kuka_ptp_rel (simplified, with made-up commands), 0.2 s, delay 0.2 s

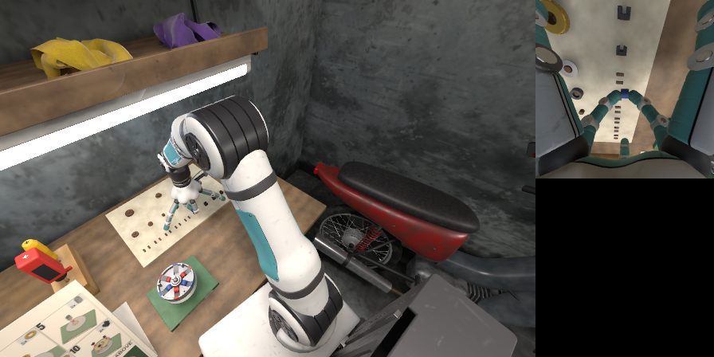R joints -7 27 105 0 48 -136, 580 62 54, 0 0 -100, -79 61 0, 150, tips 0 -119 127, 111 -37 129, 8 10 146, -69 95 129, -12 -5 146. Torso joints 632. Base. Camera 8 137 731, 56 -43 -71, -61 -79 0

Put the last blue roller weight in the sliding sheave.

PTP_REL {A1 -4.42, A2 -5.99, A3 4.40, A4 0.25, A5 1.72, A6 -7.38}
GRIP(135.3)
